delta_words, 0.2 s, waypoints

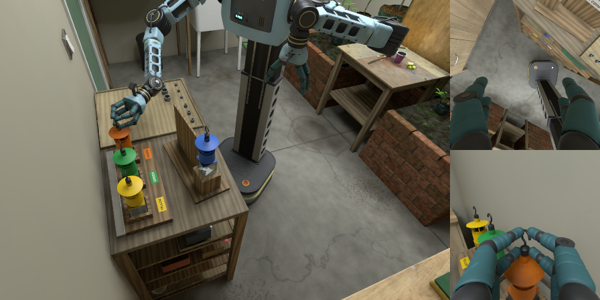R -352 664 732, -42 6 -90, -91 -4 42, 3, tips 19 -9 131, 19 11 130, -19 13 130, -19 -14 131. L 239 508 791, 0 100 0, -84 0 54, 112, tips 19 66 131, 19 -66 131, -19 -66 131, -19 66 131. Base. Camera 1708, 4 74 68, 100 -5 0

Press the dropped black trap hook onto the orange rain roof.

R down 4 close 3t500516491i500475486m500471484r500533479 L right 0 B500500500
